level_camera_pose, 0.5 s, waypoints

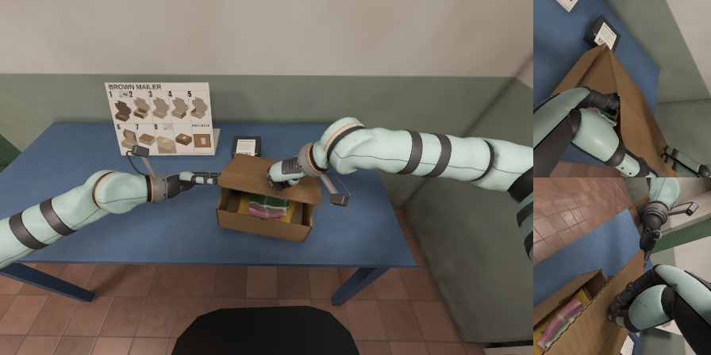R 34 410 317, 0 95 31, -100 -3 8, 0, tips 12 33 104, 18 40 104, 3 41 105. L -113 397 327, 100 0 0, 0 -71 -71, 81, tips 13 11 103, 18 -89 104, 3 -90 105. Base. Head -2 49. Camera 702, 0 77 64, 100 0 0
R509602329500595531400497508000t500500500i500500500m500500500 L472599332600500500500429429081t500500500i500500500m500500500 B500500500 E500500

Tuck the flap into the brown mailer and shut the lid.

R509601328500597525400498508000t501503499m500499500 L472599332600500500500430429081i502506501 B501500500 E500499
